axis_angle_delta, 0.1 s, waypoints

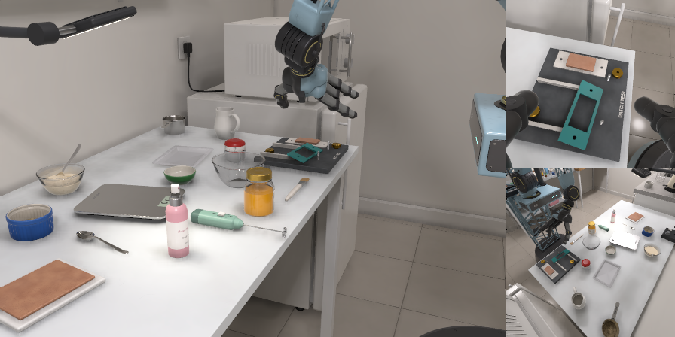R 579 -196 184, 7 -75 -66, -99 -10 1, 106, tips 0 -70 176, 30 119 162, 0 60 178, -30 119 162. Camera 264 1147 492, 32 -89 -34, -94 -34 0

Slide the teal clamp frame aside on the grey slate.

position: 0.3 -0.5 -1.3; rotation: 0.93 -0.37 -0.01 6.1; gripper: 9.5; thumb: 0.0 0.6 0.0; index: 0.0 0.5 -0.5; middle: 0.0 -0.8 0.0; ring: 0.0 0.5 -0.5
